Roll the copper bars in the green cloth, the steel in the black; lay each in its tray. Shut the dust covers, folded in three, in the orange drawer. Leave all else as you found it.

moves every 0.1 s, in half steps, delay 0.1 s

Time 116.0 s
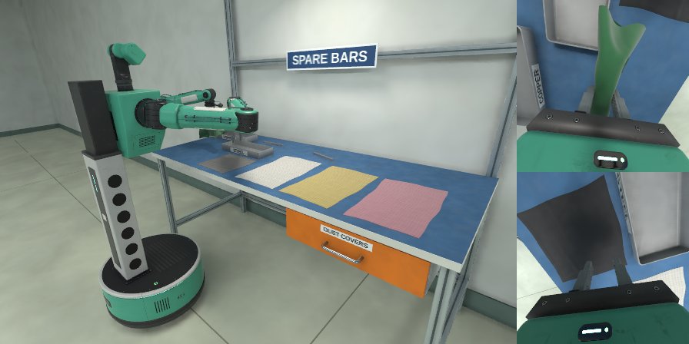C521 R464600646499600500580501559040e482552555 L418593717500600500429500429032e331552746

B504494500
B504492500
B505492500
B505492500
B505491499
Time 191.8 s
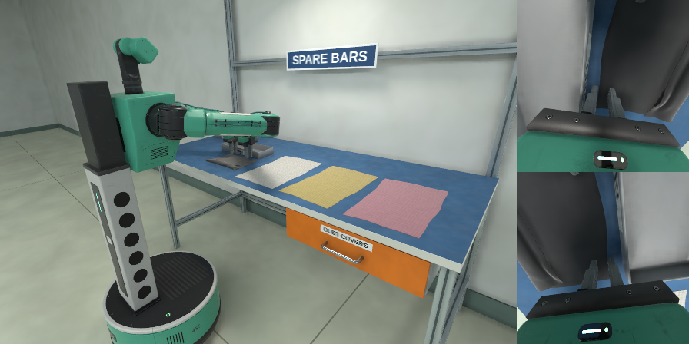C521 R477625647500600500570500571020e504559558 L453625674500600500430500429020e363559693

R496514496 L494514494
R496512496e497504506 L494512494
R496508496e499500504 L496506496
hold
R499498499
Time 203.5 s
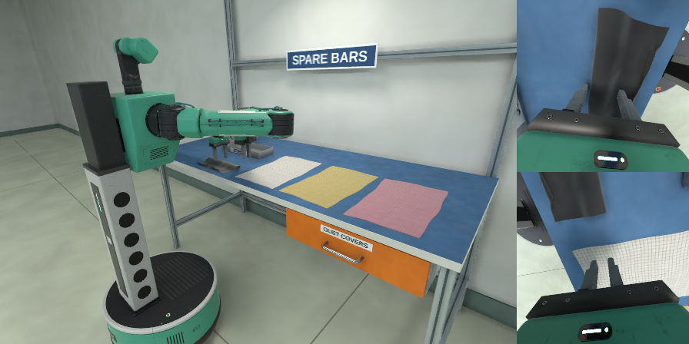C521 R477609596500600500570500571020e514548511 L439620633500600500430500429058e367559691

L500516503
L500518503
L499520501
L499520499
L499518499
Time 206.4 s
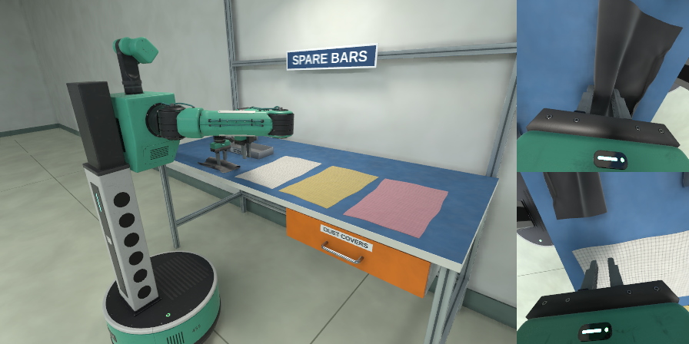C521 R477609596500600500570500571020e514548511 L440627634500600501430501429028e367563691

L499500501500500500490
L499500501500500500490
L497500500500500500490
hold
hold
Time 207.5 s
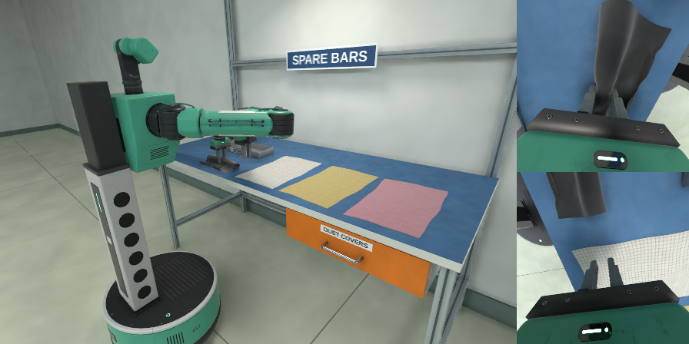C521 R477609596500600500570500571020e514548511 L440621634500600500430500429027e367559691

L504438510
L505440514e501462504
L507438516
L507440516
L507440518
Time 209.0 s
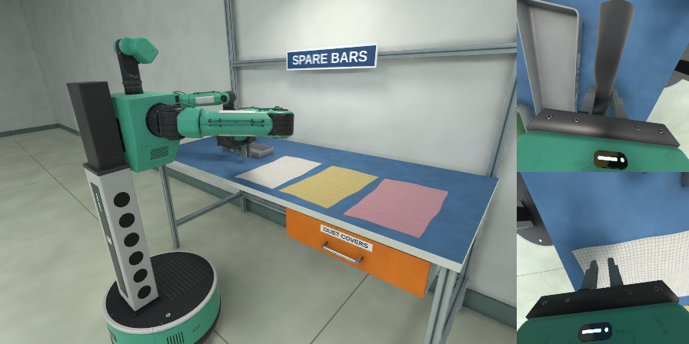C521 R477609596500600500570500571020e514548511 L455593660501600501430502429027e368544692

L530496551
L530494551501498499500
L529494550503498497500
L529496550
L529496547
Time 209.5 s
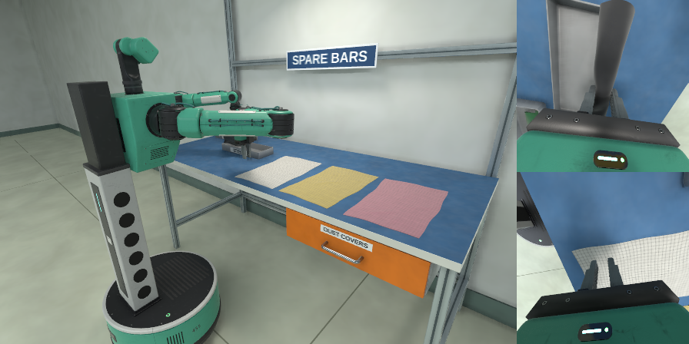C521 R477609596500600500570500571020e514548511 L464593675503600503430504428027e372544690

L528496546501500499500e521496488
L529494547503500497500e524492485
L528494548e526496483
L528500548503500497500e527502482
L530506546503500494500e527504482
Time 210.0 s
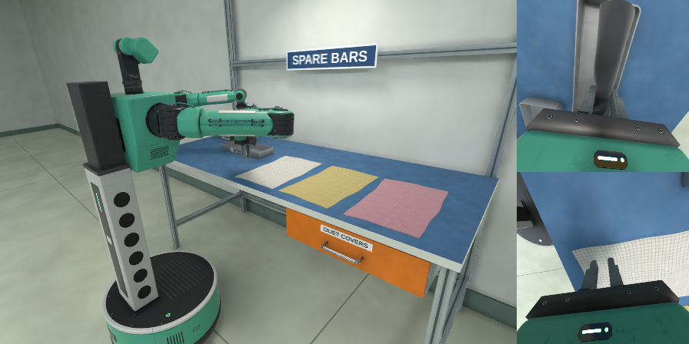C521 R477609596500600500570500571020e514548511 L473593689504600504430506428027e378543687

L526518539506500494500
L519526529507500493500
L512526519506500494500
L507518513504500496500
L501508504
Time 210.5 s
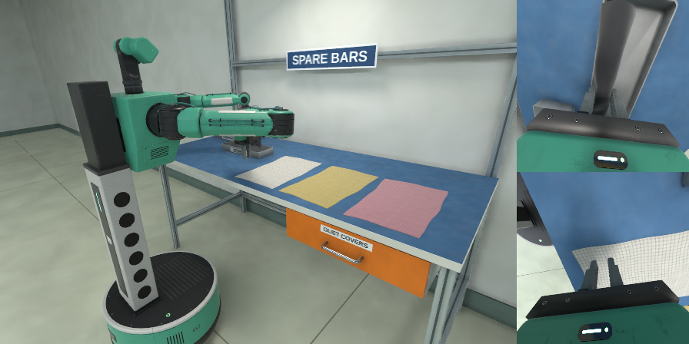C521 R477609596500600500570500571020e514548511 L479600697508599509431512429027e382546684

L499500499
L497494497501500499500
hold
L497494500
hold
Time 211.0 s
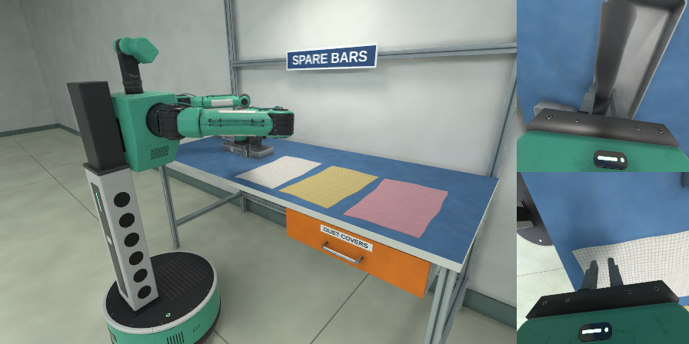C521 R477609596500600500570500571020e514548511 L480601698509599510431514429027e382547684

hold
hold
hold
hold
L496500499500500497500
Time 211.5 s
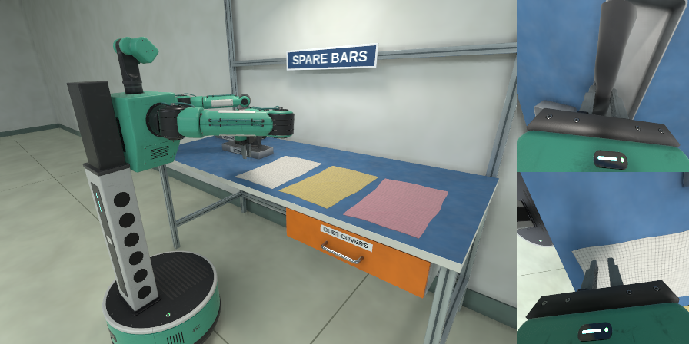C521 R477609596500600500570500571020e514548511 L480601698509599510431514429027e382547684

L497506500
L496510501503500497500
L497512500504500496500
L496514499504500496500
L496516499504500496500
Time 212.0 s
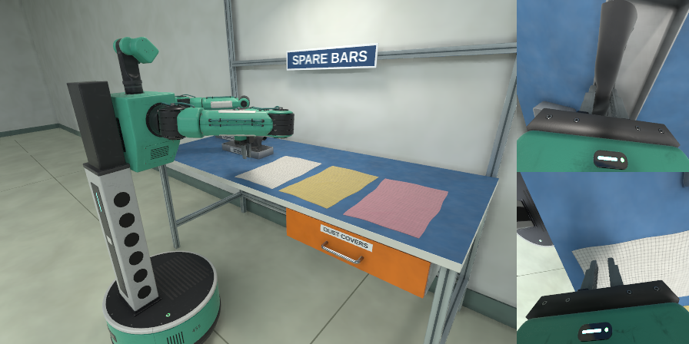C521 R477609596500600500570500571020e514548511 L480604698512599512431517429027e380549685

L496518499506500494500
L496516499504500493500
L494514497
L492514494e500506500
L490516493e500504500
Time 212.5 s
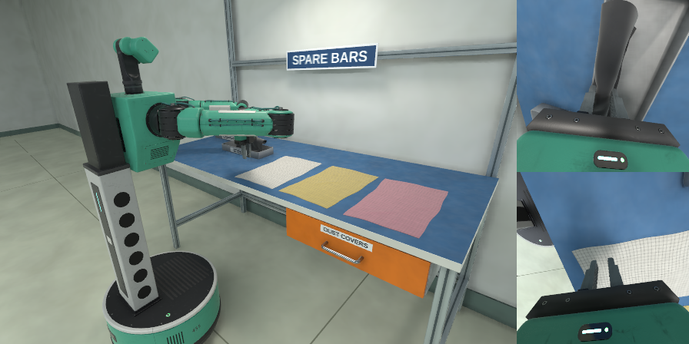C521 R477609596500600500570500571020e514548511 L479610697516598515432522430027e377552687

L489514491
L487514490
L487512490499500501500
L489512489496500504500
L487512487494500506500
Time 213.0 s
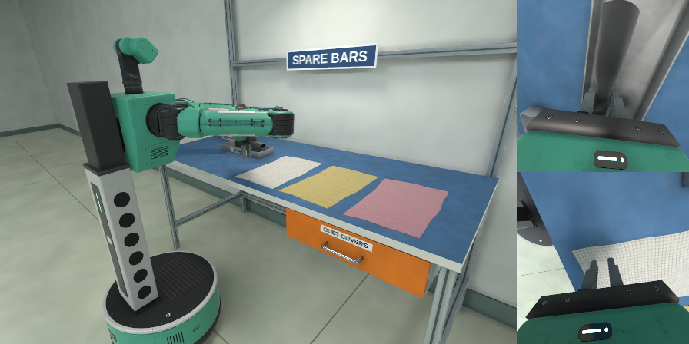C521 R477609596500600500570500571020e514548511 L477616695515598514432521430027e376554687

L487512487494500506500
L485512487494500506500
L485512487493500507500
L485512487493500507500
L486510486491500508500
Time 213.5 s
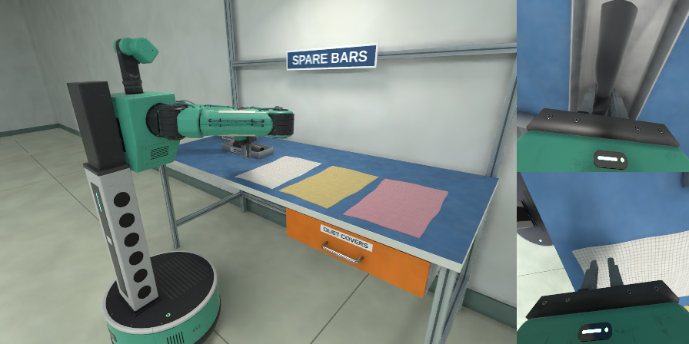C521 R477609596500600500570500571020e514548511 L474621692509599508431512429027e376557687

L486508486491500508500
L487506490493500507500
L487506493493500507500
L490506493494500506500
L493504493
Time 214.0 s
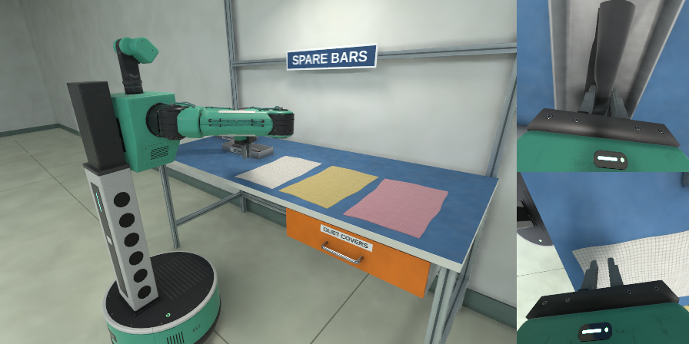C521 R477609596500600500570500571020e514548511 L471624689501600500430501428027e378559685

hold
L496496499500500500500
hold
hold
L500496503
L501496504
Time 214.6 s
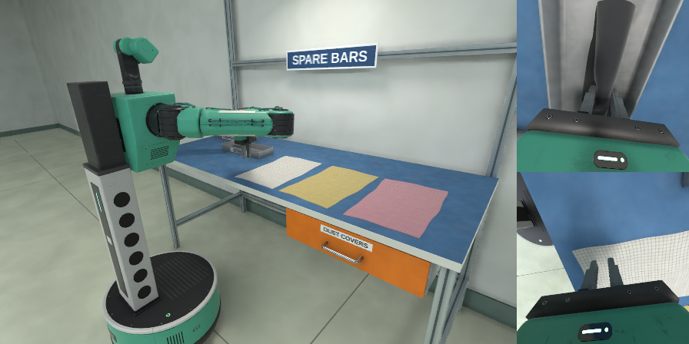C521 R477609596500600500570500571020e514548511 L471625688500600500430500428027e378560685

L503496506
L503498503
L501500501
L499502501
hold
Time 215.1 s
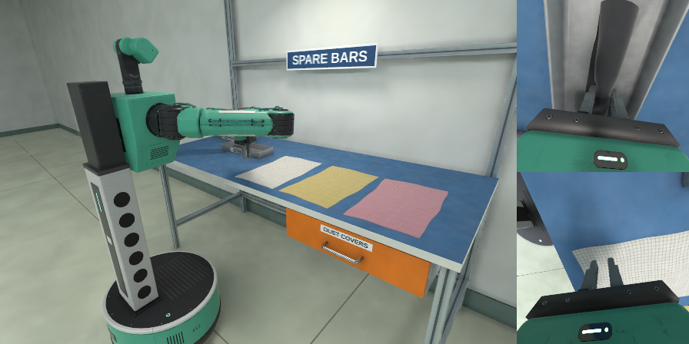C521 R477609596500600500570500571020e514548511 L472626689500600500430500428027e379560684

hold
L497496500
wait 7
L497498500500500500514
L497498500500500500513
hold
hold
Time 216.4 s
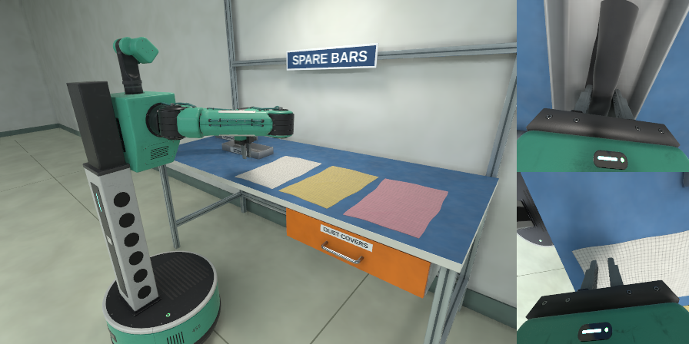C521 R477609596500600500570500571020e514548511 L472626689500600500430500428040e379560684

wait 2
L497488500
L497478500
L497466500
L497458500
L496450499
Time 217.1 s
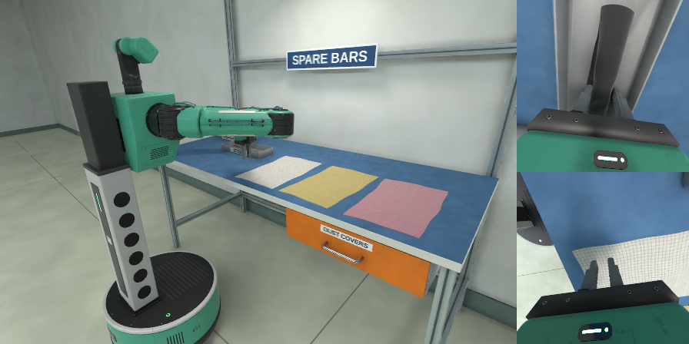C521 R477609596500600500570500571020e514548511 L472619690500600500430500428040e379557685

L493448498
L486450503
L479454507
L473458510e483478514
L472462508e480480514
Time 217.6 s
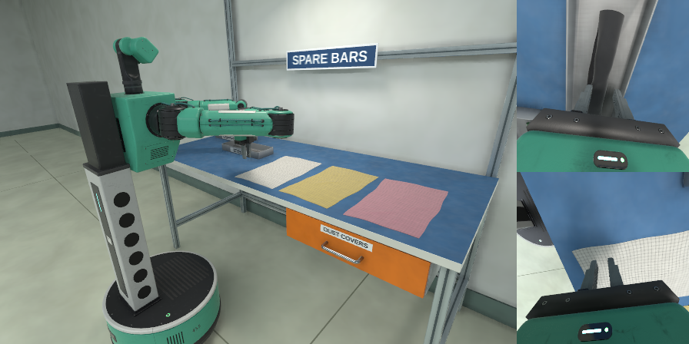C521 R477609596500600500570500571020e514548511 L468606691500600500430500428040e375551689

L474470508e483488511
L482478507e487490507
L489488503
hold
hold
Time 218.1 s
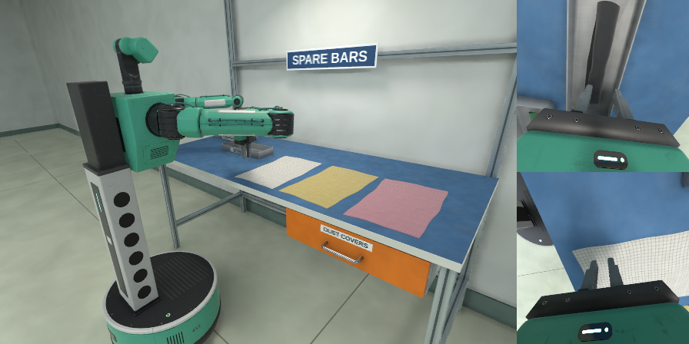C521 R477609596500600500570500571020e514548511 L464602692500600500430500428040e371548691

hold
L480500491
L462500484500500500495
L448500478
L440502472
L433502468
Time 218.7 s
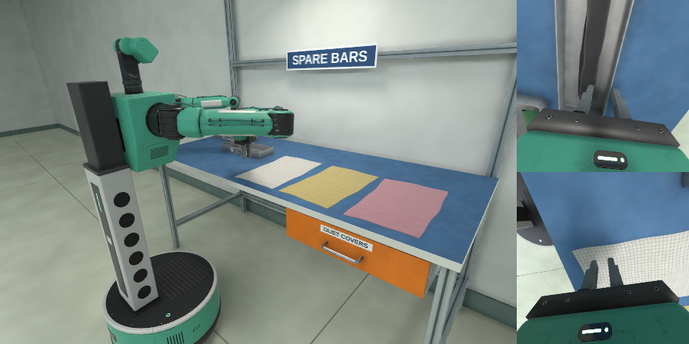C521 R477609596500600500570500571020e514548511 L456602688500600500430500428035e361549695

L428502466500500500495
L428502466e443500519
L428502466
L428502466
L428502466499500501494
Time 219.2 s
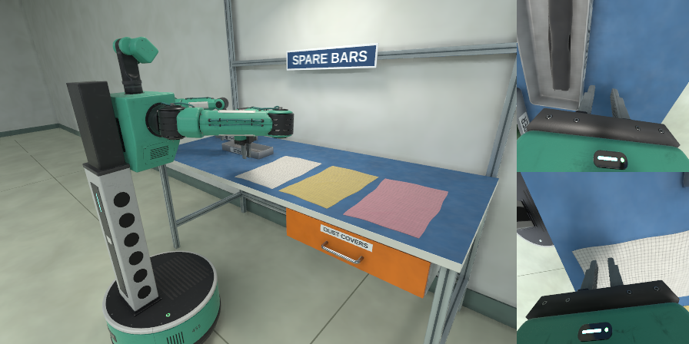C521 R477609596500600500570500571020e514548511 L437603679501600501430501428030e345550700

L427502465
L427504465
L431502467
L437502469499498501496e459498504
L449502477
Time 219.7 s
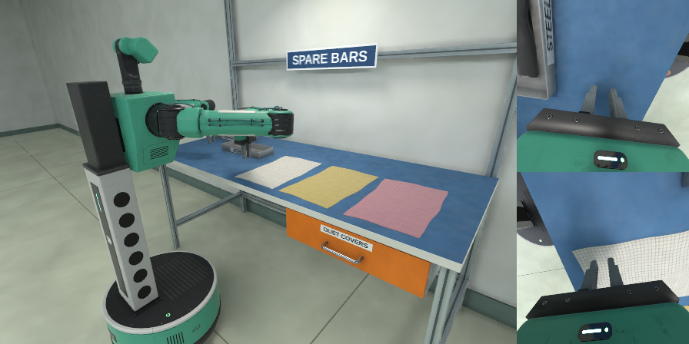C521 R477609596500600500570500571020e514548511 L418605669501600500431500428020e330551702

L463500483
L479498490
hold
hold
hold
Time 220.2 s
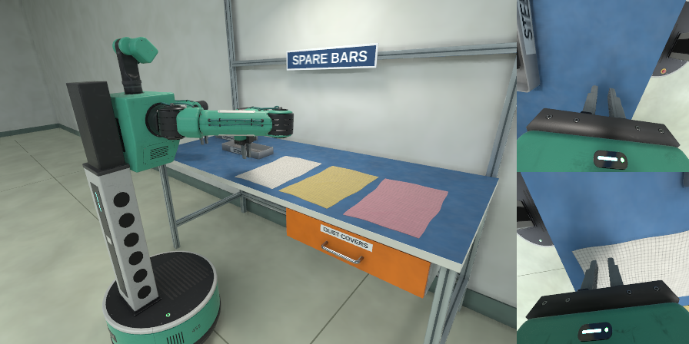C521 R477609597500600500570500571020e514548511 L411605666500600500431500428020e326551702

L499500499
B500494500
B500484500
B501474500
B501464500
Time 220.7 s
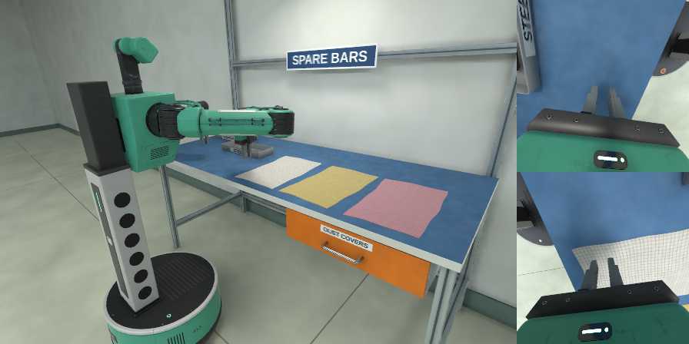C521 R480608594501600500570500571020e519548507 L414605663500600499431500428020e331551698

B501455499
B502447499
B502442500
B502438500
B502435499
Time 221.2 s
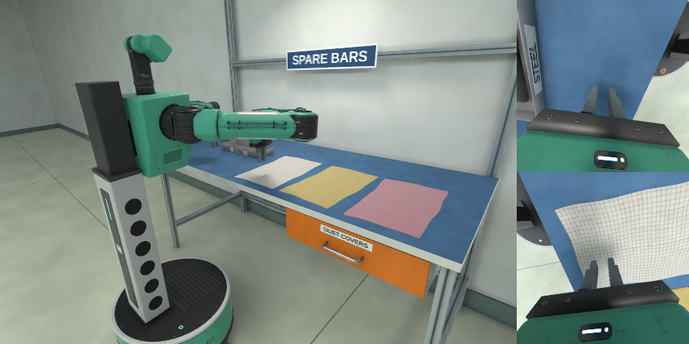C521 R501609575500600500570500571020e541548487 L436605644500600499431500428020e353551678

B502435499
B501437500
B501440500
B502445500
B502453499
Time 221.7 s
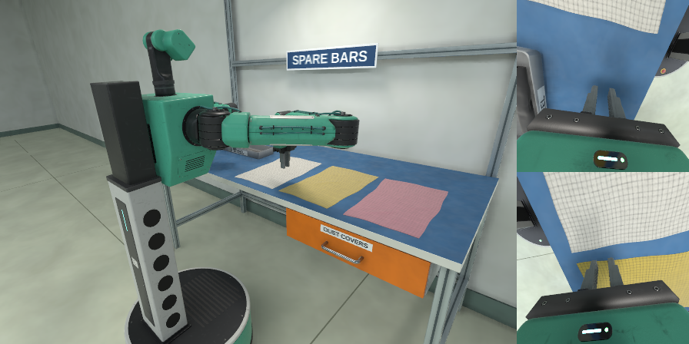C521 R527609551500600500570500571020e567548464 L462605621500600500431500428020e379551656

B501462499
B500471500
B500481500
B500492500
hold
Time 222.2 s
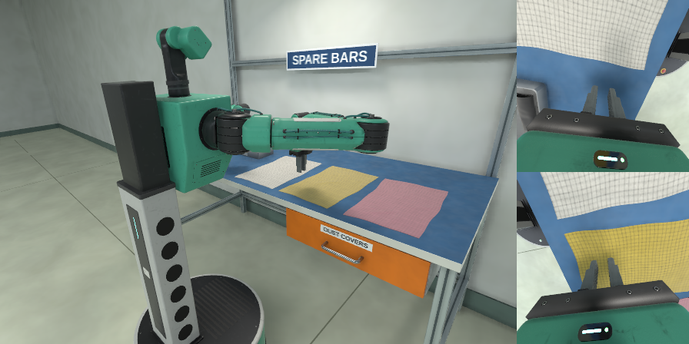C521 R540609539500600500570500571020e577548455 L475605609500600500431500428020e389551646

hold
hold
hold
hold
hold
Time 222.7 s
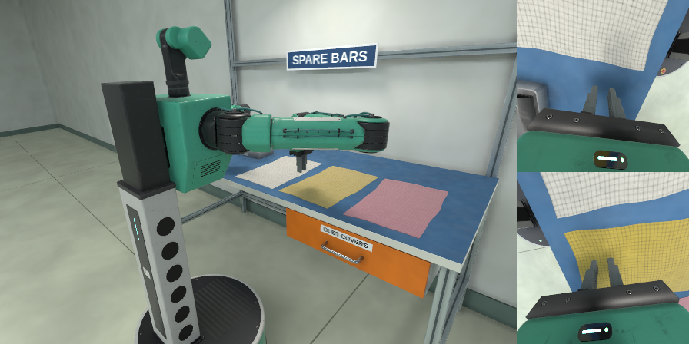C521 R539609540500600500570500571020e577548454 L474605610500600500431500428020e389551646

hold
R484502504 L499504487
R469506508 L499508476
R459510512 L499512467
R453512515 L499516462
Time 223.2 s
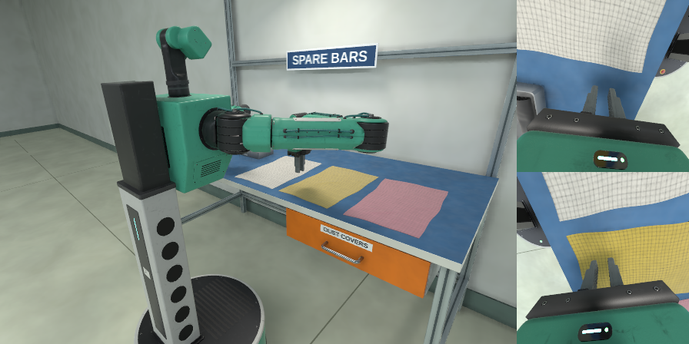C521 R535610541500600500570500571020e577550459 L474607606500600500431500428020e391553646

R446512516500498500500 L499518456
R442514518 L499518453
R439514518 L499518453
R438514519 L499520450
R440514519e491512559 L499520450
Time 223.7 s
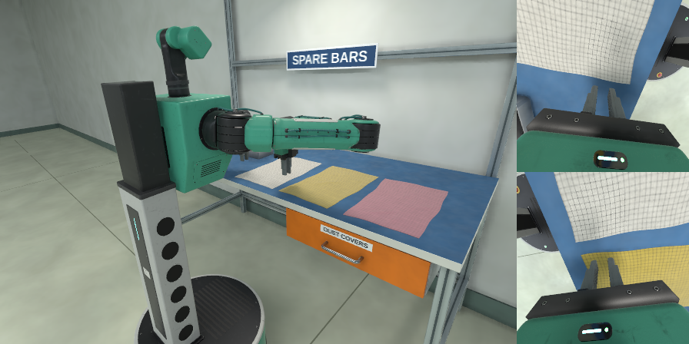C521 R520614546501600500570500572020e575554474 L475612594500600500431500428020e398557645

R442514518e489510558 L499520453
R442514518500498500500 L500518455
R442516518 L499518456
R449518516 L499522459
R459524512 L499528465
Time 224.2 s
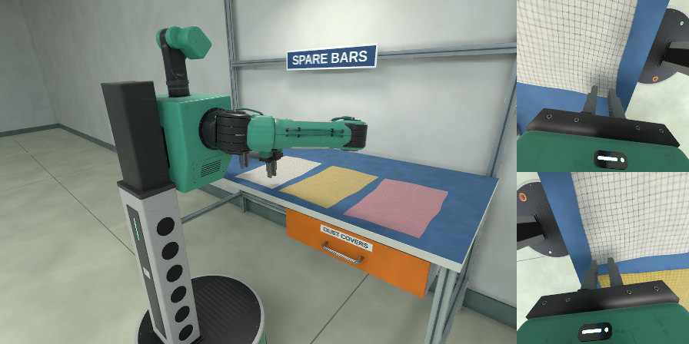C521 R504618551501600500569500572020e571558490 L475618582500600500431500428020e407562643

R474528505 L500530477
R490526501 L500528492
R497516500 L497516497
R499504499 L499504499
hold
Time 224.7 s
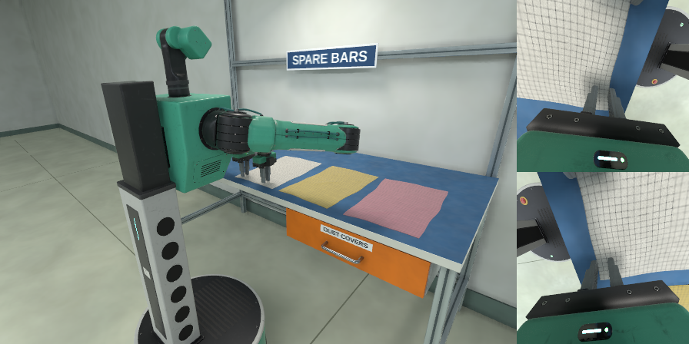C521 R499625553500600500569500572020e570562493 L475625578500600499431499428020e408566642

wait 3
L500498500
hold
hold
L500498497
hold
R499500499
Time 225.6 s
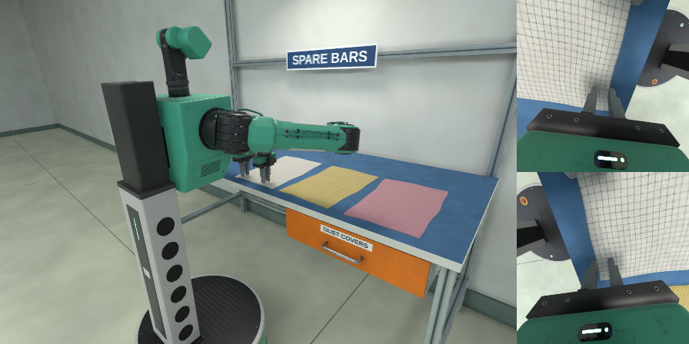C521 R499625553500600500569500572020e570562493 L476625578500600499431500428020e409566642

R499506499 L499504499503500500500
R499512499 L497510497
R499516499 L497512497
R499514499 L499512499
R497508497
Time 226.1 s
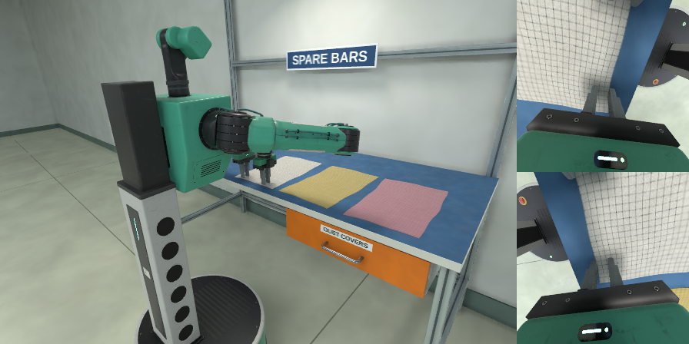C521 R499628553500600500569500572020e569564492 L475627578500600501431500428020e409567641

R499502499501500501500 L497502497
R499498499
hold
hold
R499500499
R499502499 L499502499
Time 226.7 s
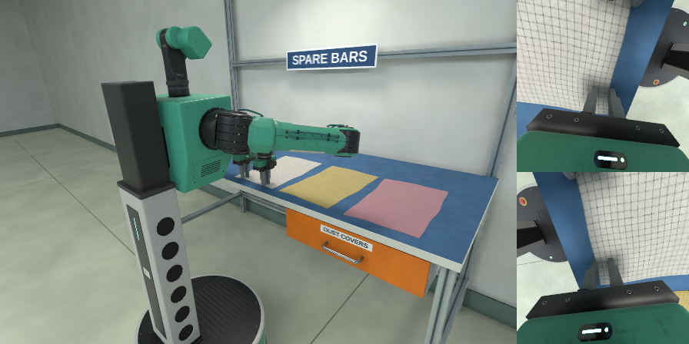C521 R499628553500600500569500572020e569564492 L475628578500600500431500428020e409567641

R499504499 L499504499
R499504499 L499504499
hold
hold
R501506499 L500504500
R501504499
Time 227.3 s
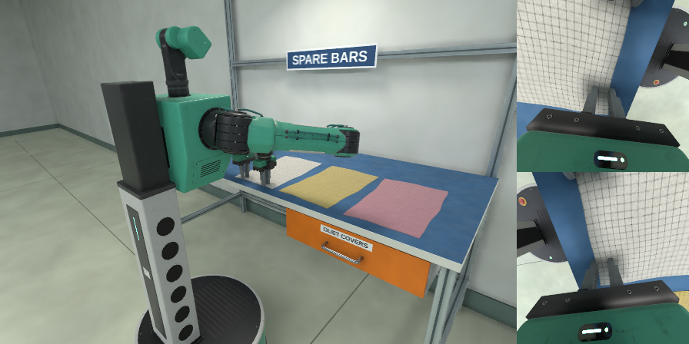C521 R499629553500600501569500572020e569564492 L475628578500600501431500428020e409568641

R501504501500500500496 L501504501500498500496
R503504503 L503504503
R504504501500500500496 L503504503500500500491
R504504501 L501504501
R503504503499500499497 L501504501500500500497
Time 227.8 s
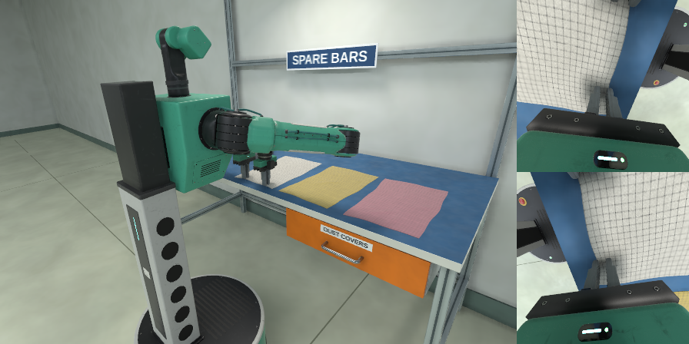C521 R500629553499600500569500572013e570564492 L476628578500600500431500428012e409568641

R503504503 L503504503
R503504503500500500497 L501504504501500501497
L501504504
R503504500500500500495 L501504501
hold
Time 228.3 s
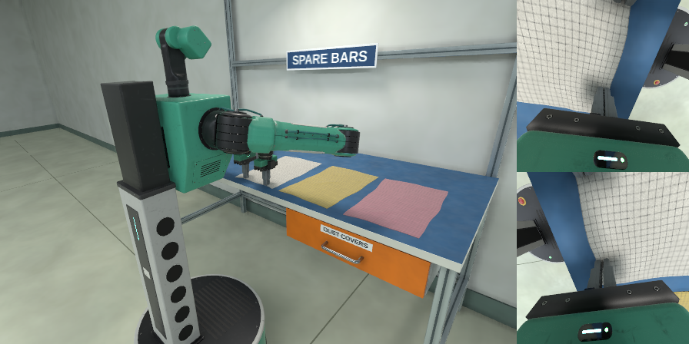C521 R500629554500600500569500572000e569564492 L477628579500600500431500428001e409567641

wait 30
L500506500
hold
L500504500
hold
hold
hold
hold
hold
hold
hold
hold
hold
hold
hold
hold
hold
hold
hold
hold
hold
hold
hold
R500500500 L499500501
R501496501 L500494503
R501490501 L501490501
R500488500 L500488500
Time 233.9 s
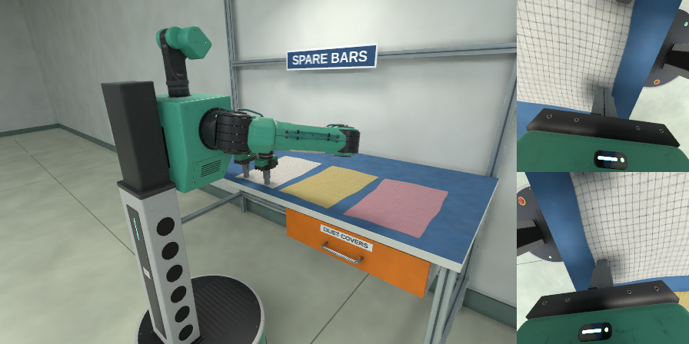C521 R501628555500600500569500572000e570563492 L477627580499600501431500427000e409567641

R499492499
R499500499 L499500499
hold
hold
hold
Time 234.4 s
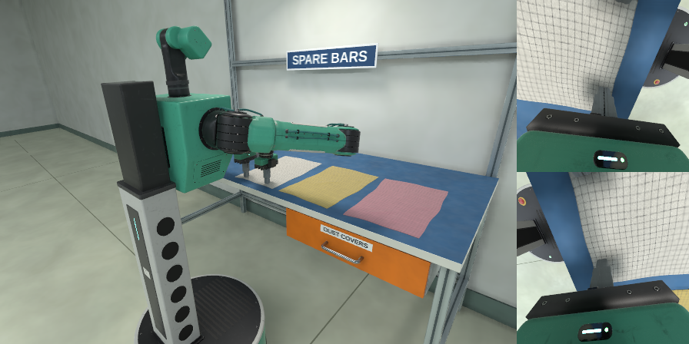C521 R501627555500600500569500572000e570563492 L477627580500600501431500428000e409567641

hold
R499500499500500500540 L499500499500500500540
hold
hold
hold
hold
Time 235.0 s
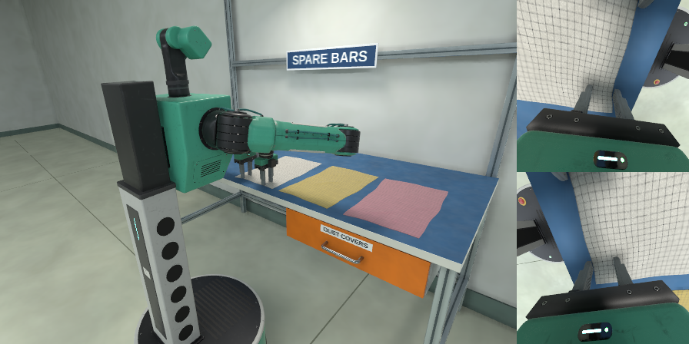C521 R501627555500600500569500572040e570563492 L477627579499600501431500428040e409567641

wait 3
L500500500
R500502500501500499496 L501502501500500500496
R501504501 L504504501499500499500
L504502501
R500500500 L501500501
hold
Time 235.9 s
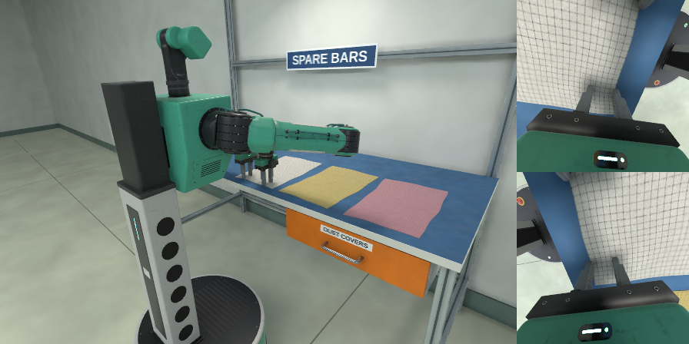C521 R501628555500600500569500572036e569564492 L478628580500600500431500428036e409567641

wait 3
R499500499 L499500499
R499504499 L499502499
R499506499 L499504499
R499506499 L499506499
L499508499
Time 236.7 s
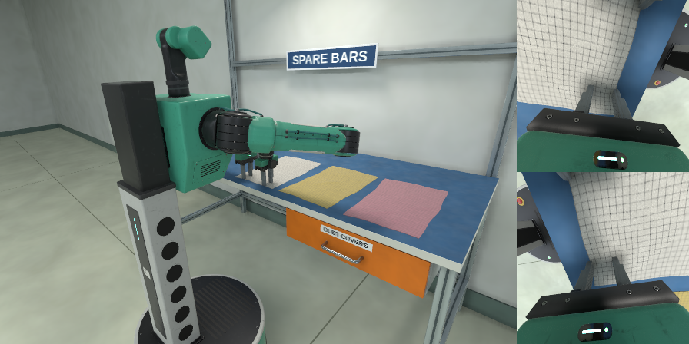C521 R501629555500600500569500572036e569564492 L478628580500600500431500428036e409567641

hold
R500504500 L499506499
R501504501 L500504500
R501506501500500500496 L501504501500500500496
R503504503 L501506501
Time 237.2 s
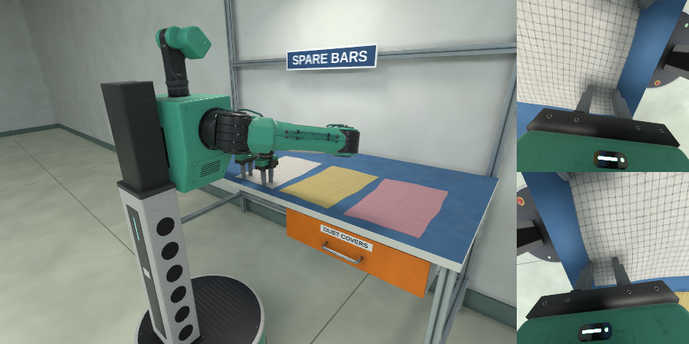C521 R502629555500600500569500572032e569564492 L478628580500600500431500428033e409567641

R504504501500500500496 L503504503500500500495
R504504501
R504504501501500499496 L503506503500500500496
R503504503 L503504503
R503506503500500500495 L501504504500500500495
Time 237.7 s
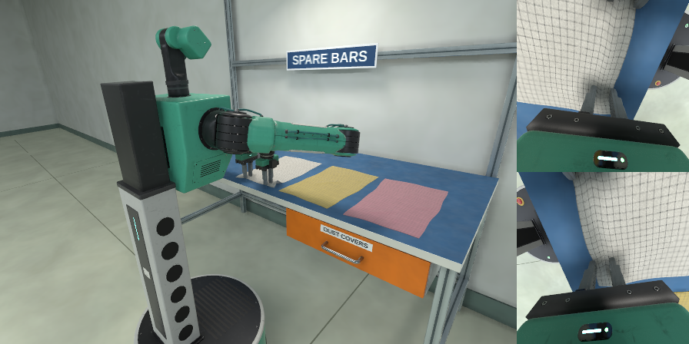C521 R502629556500600500569500573025e569564492 L479628581500600500431500428025e409567641

R503504503
R504504501500500500496 L501506504501500501496
R504504501 L503506503
R504504501500500497496 L503504503500500500495
R504506501 L501504504
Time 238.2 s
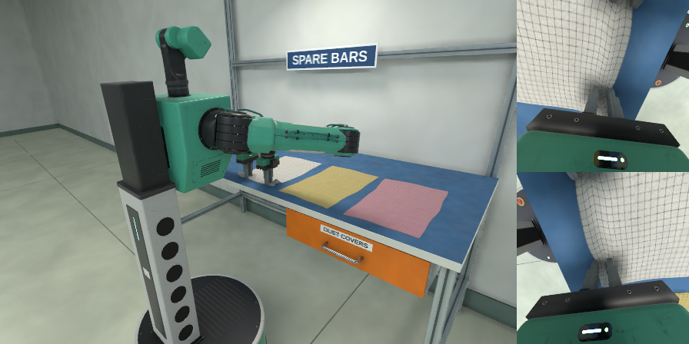C521 R503629557500600500569500573013e569564492 L480628582500600500431500428012e409567641

R504506501500500500497 L501506504500500500497
R504504501
R504504501500502500497 L500504503501500501497
R504506501 L501504504
R503506500499500499495
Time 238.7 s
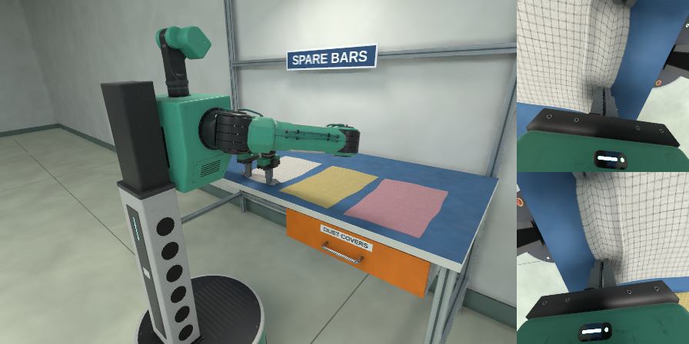C521 R504629558499600500569500572004e570564492 L480628583500600500431500428003e409567641

L500506503
R501504499
R501504499501500499500 L499504501
R501506499
hold
